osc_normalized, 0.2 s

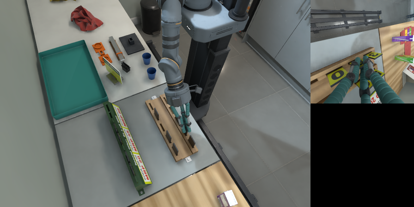R 355 484 911, -1 61 -79, -50 68 53, 11. Camera 632 765 1722, -22 -48 -85, -91 42 0

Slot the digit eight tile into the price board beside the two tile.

[0.000, 0.000, 0.000, 0.000, 0.000, 0.000, 1.00]
